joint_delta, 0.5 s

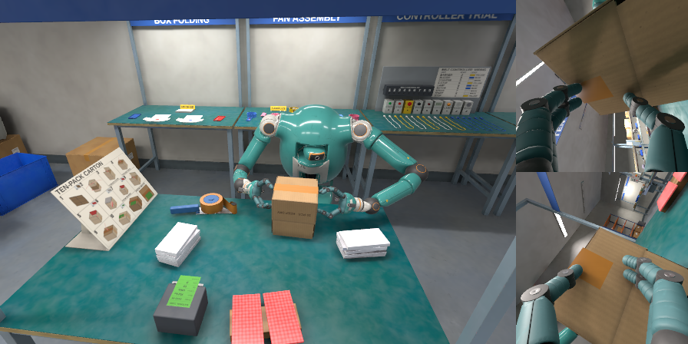R joints 28 33 0 113 116 -29 83, 546 -140 149, 63 74 24, 43 -8 -90, 58, tips 0 -37 145, 12 37 147, -12 39 147. L joints 57 66 -50 106 33 30 8, 537 74 147, 40 -89 23, 43 -4 -90, 60, tips 0 40 146, 12 -36 146, -12 -37 147. Torso joints 375. Base. Camera 1488 52 765, -86 -22 -46, -24 97 -1

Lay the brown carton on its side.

R604831291579398760932502t500496500i500500500m500498500 L533547507566584392606502t500502500i500500500m500500500 B500500500
